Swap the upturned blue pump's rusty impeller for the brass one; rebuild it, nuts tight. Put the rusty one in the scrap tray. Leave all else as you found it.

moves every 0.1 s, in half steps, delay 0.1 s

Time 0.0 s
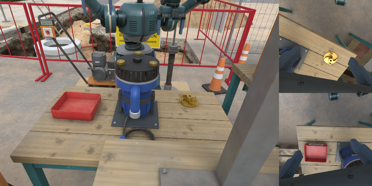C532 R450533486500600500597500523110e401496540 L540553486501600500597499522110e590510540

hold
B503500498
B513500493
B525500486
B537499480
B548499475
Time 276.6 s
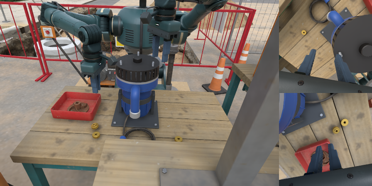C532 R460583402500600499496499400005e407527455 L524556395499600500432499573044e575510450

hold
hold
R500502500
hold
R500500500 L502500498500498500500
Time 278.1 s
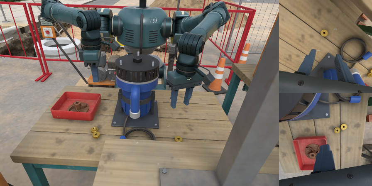C532 R460579402500600500511500401000e408526455 L540595379500600501416500445044e578530441

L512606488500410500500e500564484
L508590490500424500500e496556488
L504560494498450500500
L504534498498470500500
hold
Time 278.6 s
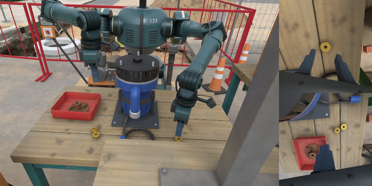C532 R460579402500600500511500401000e408526455 L542619376500600500468500405044e577541438

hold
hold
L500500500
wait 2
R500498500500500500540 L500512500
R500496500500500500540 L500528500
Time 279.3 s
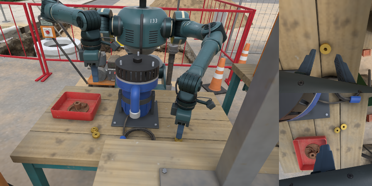C532 R460579402500600500511500401000e408526455 L543620376500600500470500404044e577542438

R500496500500500500540 L498542500
R500498500500500500536 L498546502
L500534502
L500520500
L500510500
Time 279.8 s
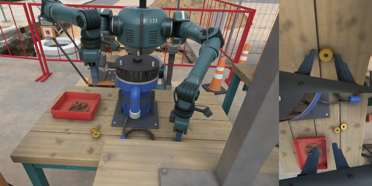C532 R460578402500600500511500401040e408526455 L542629376500600500470500404044e576548438

L500506500500500498460
L502504500500500498460
L500504500500500500462
hold
L500502500
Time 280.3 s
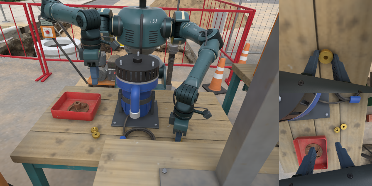C532 R460578402500600500511500401044e408526455 L542631376500600500470500405029e575548437

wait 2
L500498500
L500490500
L500476500
R500500500 L500464500
L500462500
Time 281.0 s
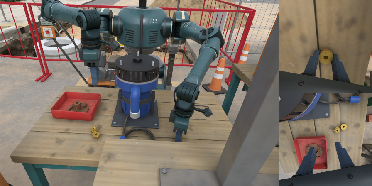C532 R460578402500600500511500401044e408526455 L542626376500600500470500405029e576545438

L500468500
L500482500
hold
hold
hold
R500498490500488500500 L498484500500498500500
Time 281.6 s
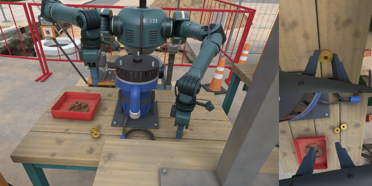C532 R460578402500600500511500401044e408526455 L542622376500600500470500405029e577543438

R499502476500474502500 L496466502500496500500
R499518450500454502500 L488440514500492500500
R500538426500434500500 L479418525502488500500
R500560418500416500500 L475400531502484500500
R500578424500406500500 L473394533502484500500
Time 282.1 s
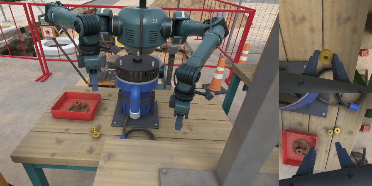C532 R460584389500600500550500413044e417533448 L539607380500600500478500403029e579532441

R501596448500404500500 L471392535500484500500e501432524
R499610472500406500500 L469390535500484500500e495432526
R498610490498414500500 L469390537502484500500
R500598498498424500500 L471392535502484500500
R500572500500444500500 L473394535500486500500
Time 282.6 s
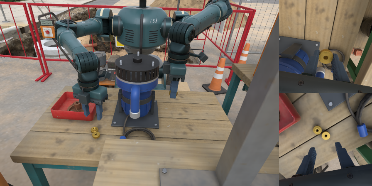C532 R460611379500600500598500479044e422549443 L531577390500600500493500400029e578515448

R500544500500466500500 L473396533500486500500
R500518500500484500500 L475418527502488500500
L477440525502490500500
L477468527500492500500
L473486533500494502500
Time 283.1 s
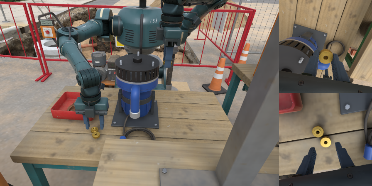C532 R460619379500600500600500502044e423552443 L525555398500600500504500400029e575505453

R500500500 L461496547500492502500
L452502559500490500500
L463510547500492500500
L477518527502494500500
L492516510502496500500
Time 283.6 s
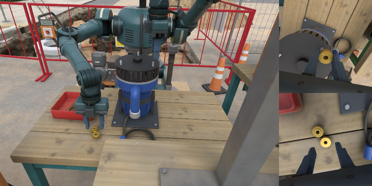C532 R460619379500600500600500502044e423552443 L515556410500600500512500401029e574502456

hold
L500500500
hold
L500500500
L500504500
L502508500
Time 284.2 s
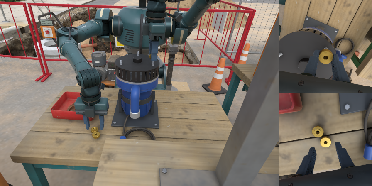C532 R460619379500600500600500502044e423552443 L514558410500600501513500401029e574502456

L502510500
L500510500
L500510500e500496504
L500512500
L500510502
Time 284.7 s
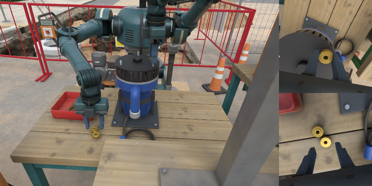C532 R460619379500600500600500502044e423552443 L515561410500600501513501401029e574502456

L500510500
L500510500
L500510500
L500506500
hold
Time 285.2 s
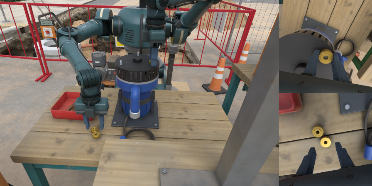C532 R460619379500600500600500502044e423552443 L515564410500600500513500401029e574503455

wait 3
L500498502
hold
hold
L500498502500548502500
L500500502498598502500
L500500502498618500500
L500500500498620500500
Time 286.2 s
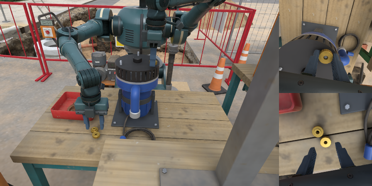C532 R460619379500600500600500502044e423552443 L515564411500600500478500402029e576505453

L500500500498618500500
L498500500498616502500
L498500498498618502500
L498500498498620502500e506520490
L498500498498620502500
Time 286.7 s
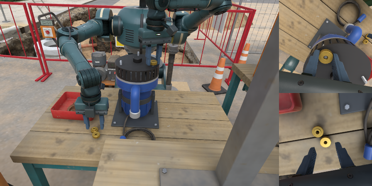C532 R460619379500600500600500502044e423552443 L515564411501600500401501486028e579513449

L496500498498618502500
L496500498498618502500
L494500498498618502500
L494500498500618502500
L494500500500620502500e500516492
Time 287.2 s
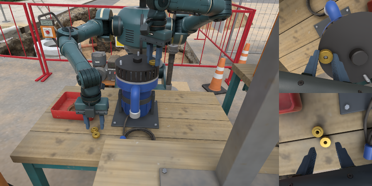C532 R460619379500600500600500502044e423552443 L515564411501600500442501582028e580520446

L496500502500620502500
L496500502500618502500
L496500502500618502500
L496500502500620502500
L496500502500618502500
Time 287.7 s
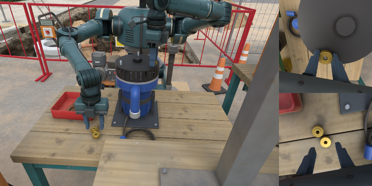C532 R460619379500600500600500502044e423552443 L515564410501600500537500593027e580524444

L496500502500618502500e500512496
L496500500500618502500
L496500500500620502500
L498500502500620502500e502500500
L498500502500618502500e504492504
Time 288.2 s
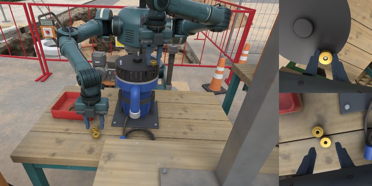C532 R460619379500600500600500502044e423552443 L515564410501600500600499498027e580527442

L498500500500618502500
L498500500500610502500
L498500500500570502500
L498500500500526502500
hold
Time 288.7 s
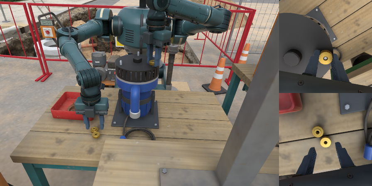C532 R460619379500600500600500502044e423552443 L515564410501600500564499423027e580529442

hold
L498500500500452502511
L498498500500402502500e504484506
L500498500502382502500
L500500502502382502500
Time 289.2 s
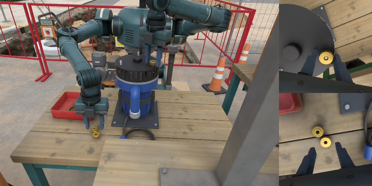C532 R460619379500600500600500502044e423552443 L515564410500600500591500458038e580527443

L500500500502380500500
L500500500502382500500e500480508
L500500500500382500500
L500500500500382500500
L500500500502382500500
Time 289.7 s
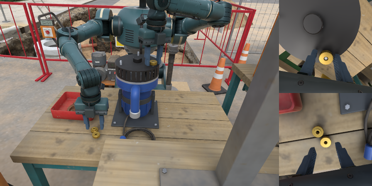C532 R460619379500600500600500502044e423552443 L515564410500600500584500554038e580523444

L498500500502382500500e498478510
L500500500502380500500
L500498502500382500500
L500500500500382500500
L500500500502382500500e496476512
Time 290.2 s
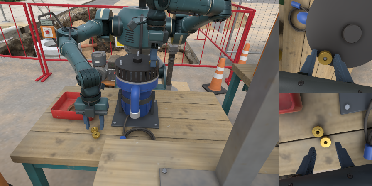C532 R460619379500600500600500502044e423552443 L515564411500600500490500599038e580518447

L500500500502384500500
L500500500500382500500
L500500500500382500500
L500500500502382500500e492472514
L500500500502382500500
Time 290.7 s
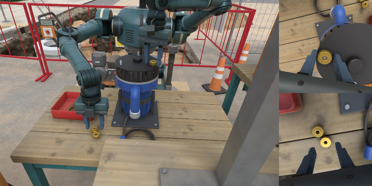C532 R460619379500600500600500502044e423552443 L515564411500600500403500526038e578510450

L498500500500382500500
L500500500500382500500
L500500500502382500500
L500500502502384500500e481470519
L500500500502382500500
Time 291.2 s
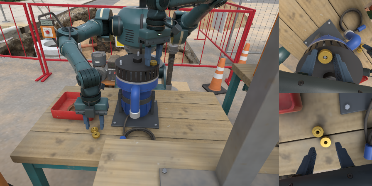C532 R460619379500600500600500502044e423552443 L515564411500600500433500426038e575503455

L500498500502382500500
L500500500500398500462
L500500500500480500500
L500500500500570500500
L500500502500612500500
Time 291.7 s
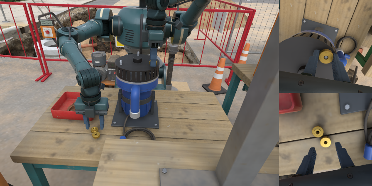C532 R460619379500600500600500502044e423552443 L515564411500600500488500401027e573501456

L500500500498620500500
L500500500498622500500e512524484
L498500500498620500500
L498500498498622500500
L498500498498622502500
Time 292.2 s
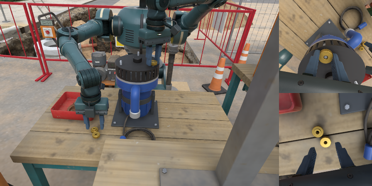C532 R460619379500600500600500502044e423552443 L515564411500600501410500456027e577506453

L498500498498620502500
L496500498498622502500e508522488
L496500498498620502500
L494500498498620502500
L494500498498620504500
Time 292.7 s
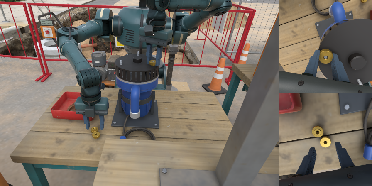C532 R460619379500600500600500502044e423552443 L516564411501600501429500571027e579515448

L494500498498622504500
L494500500498620504500e504516492
L492500500500620504500
L492500502500622502500
L492500502500622502500
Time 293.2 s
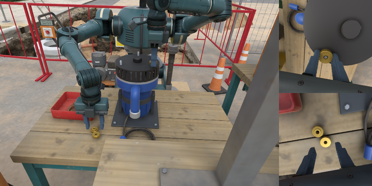C532 R460619379500600500600500502044e423552443 L516564410501600500521500598027e580519446

L494500502500622504500
L494500504500622504500
L494500504500622502500e500514494
L496500504500612502500
L496500504500570502500
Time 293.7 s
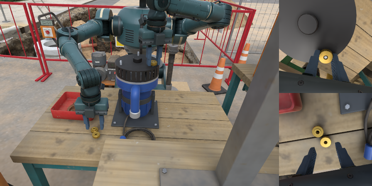C532 R460619379500600500600500502044e423552443 L515564410501600500598499522027e580525443

L498500504500528502500
hold
hold
L500500500500500500500
hold
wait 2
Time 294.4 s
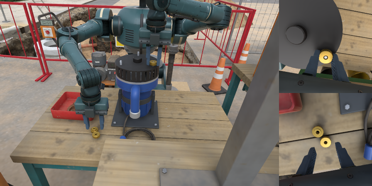C532 R460619379500600500600500502044e423552443 L515564410501600500600499490027e580526443

L500500502500450502511
L498500504502400502500
L498500502502380500500
L498500500500380500500e500478508
L500500500500380500500
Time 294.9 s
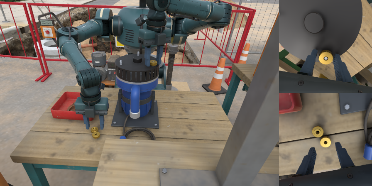C532 R460619379500600500600500502044e423552443 L515564410500600500575500566038e580523444

L502500500502380500500
L500500500502380500500
L498500500500380500500e498476512
L498498502500378500500
L500498502502378500500
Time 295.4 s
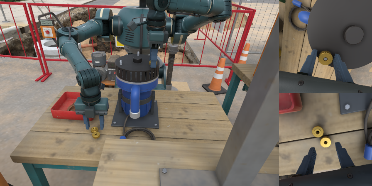C532 R460619379500600500600500502044e423552443 L515564410500600500474500597038e580517447

L500500500502380500500
L500500500500380500500e496474514
L500500500500380500500
L500500500500380500500
L500500500502380500500
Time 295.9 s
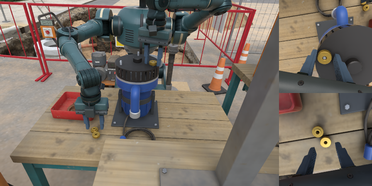C532 R460619379500600500600500502044e423552443 L515564410500600500402500519038e579511450

L500500500502380500500e490472516
L500500500502380500500
L500500500500378500500
L500500500500378500500
L500500502502380500500
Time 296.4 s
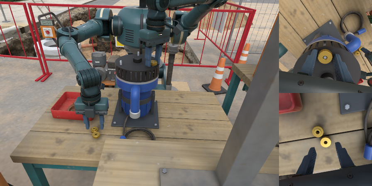C532 R460619379500600500600500502044e423552443 L515564410500600500441499420038e576504454

L498500502502380500500e477468521
L500500500502396500462
L500498500500478500500
L500500500500568500500
L500500502500612500500
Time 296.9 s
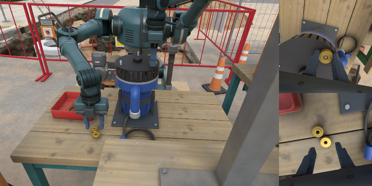C532 R460619379500600500600500502044e423552443 L515564411500600500478500402027e574501456

L500500500498618500500
L500500500498618500500
L500500498498618500500
L498500498498618500500e508522486
L498500498498620500500
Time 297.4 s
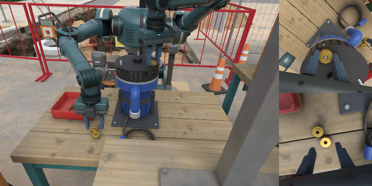C532 R460619379500600500600500502044e423552443 L515564411500600501403500475027e578509451

L498500496498620502500
L496500496498618502500
L496500496498618502500
L496500496498618502500e506520490
L494500496498620504500
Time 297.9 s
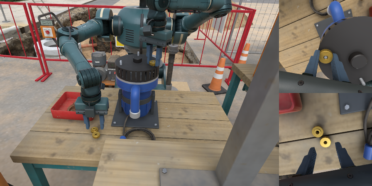C532 R460619379500600500600500502044e423552443 L515564411501600501426500567027e579514448

L494500498498618504500
L494500498498618504500
L494500498498620504500e502518492
L494500500500618504500
L494500500500620502500
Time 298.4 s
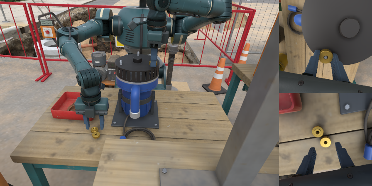C532 R460619379500600500600500502044e423552443 L516564410501600500527500596027e580520446

L494500500500618502500
L494500502500620502500
L496500502500618502500e500514494
L496500502500620502500
L496500502500620502500
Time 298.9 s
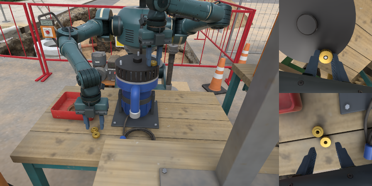C532 R460619379500600500600500502044e423552443 L515564410501600500600499509027e580526443

L498500502500620502500
L498500502500618502500
L500500502500610502500
L500500502500570502500e504504500
L502500502500526502500
